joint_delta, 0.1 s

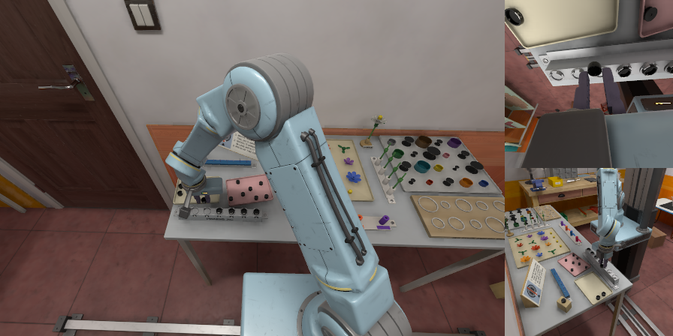R joints -35 39 17 110 -29 39 49, 387 360 80, 0 1 -100, 10 -99 0, 18. Torso joints 495. Base. Camera 16 186 697, 63 1 -77, 2 -100 0

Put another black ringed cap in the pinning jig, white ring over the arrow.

R474484479543523465577499
